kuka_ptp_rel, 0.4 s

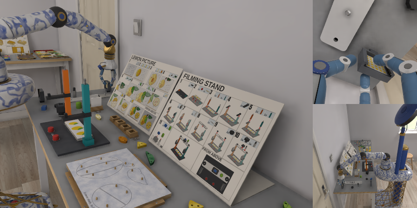R joints -19 69 -7 50 12 60 -81, 665 191 62, 0 7 -100, -3 100 7, 33, tips 0 -25 147, 21 12 146, -21 12 146. Torso joints 589. Base. Camera 79 -1246 476, 51 79 -33, 85 -53 4

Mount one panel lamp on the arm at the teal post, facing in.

PTP_REL {A1 -0.01, A2 -0.02, A3 0.01, A4 0.09, A5 0.00, A6 -0.08, A7 -0.01}
GRIP(23.4)
SET_thumb({thumb_x 0.0, thumb_y 6.7, thumb_z -0.1})
SET_index({index_x -5.3, index_y -2.6, index_z -0.1})
SET_middle({middle_x 4.6, middle_y -2.8, middle_z 0.2})
